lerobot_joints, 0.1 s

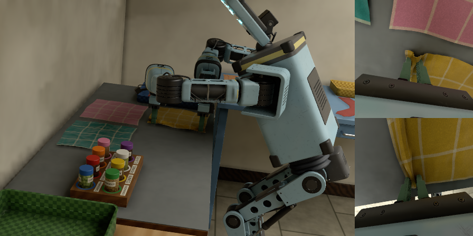R joints 128 -8 -103 103 -87 75 -88, 325 115 13, 0 0 -100, 31 -95 0, 15. L joints 119 36 -95 99 -94 85 -99, 529 165 13, 1 1 -100, 30 -95 -1, 14. Torso joints 338. Base. Camera -222 1820 720, 34 -87 -35, -91 -40 11
{"right_j1.pos": 127.8, "right_j2.pos": -8.3, "right_j3.pos": -102.8, "right_j4.pos": 102.9, "right_j5.pos": -87.0, "right_j6.pos": 75.2, "right_j7.pos": -88.2, "right_grip.pos": 13, "left_j1.pos": 119.1, "left_j2.pos": 35.6, "left_j3.pos": -94.7, "left_j4.pos": 98.6, "left_j5.pos": -94.0, "left_j6.pos": 84.5, "left_j7.pos": -99.3, "left_grip.pos": 13, "t1.pos": 338.2, "forward.pos": 0.0, "left.pos": 0.0, "turn_left.pos": 0.0}

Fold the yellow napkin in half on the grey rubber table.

{"right_j1.pos": 127.7, "right_j2.pos": -8.0, "right_j3.pos": -103.1, "right_j4.pos": 103.2, "right_j5.pos": -87.3, "right_j6.pos": 75.1, "right_j7.pos": -88.1, "right_grip.pos": 9, "left_j1.pos": 118.9, "left_j2.pos": 35.6, "left_j3.pos": -94.7, "left_j4.pos": 98.7, "left_j5.pos": -94.3, "left_j6.pos": 83.9, "left_j7.pos": -99.1, "left_grip.pos": 9, "t1.pos": 338.0, "forward.pos": 0.0, "left.pos": 0.0, "turn_left.pos": 0.0}
